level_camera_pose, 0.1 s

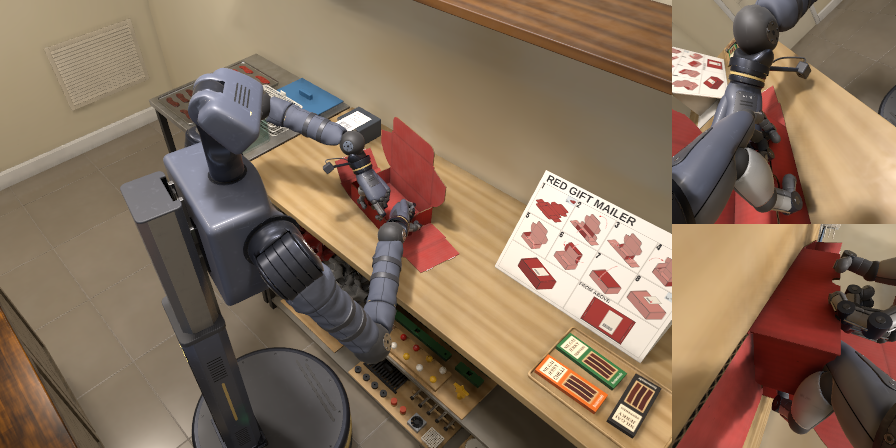R 192 1144 1169, 76 52 40, -45 -3 89, 0, tips 19 37 107, 19 50 108, 6 46 62, -10 43 56, -22 42 51. L 53 1122 1178, 0 100 0, -59 0 81, 29, tips 16 -17 107, 16 -78 108, 6 -44 75, -10 -40 66, -22 -39 60. Base. Camera 1975, -3 70 71, 100 5 0
R548786542576552540455497589000t500500500i500500500m500500500r500500500l500500500 L513780545500600500441500581029t500500500i500500500m500500500r500500500l500500500 B500500500

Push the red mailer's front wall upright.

R547787543576551541454497589000t503523482i505481483m500499501 L513780545500600500440500580029t499500499i499499500m499500501r500500499l500500499
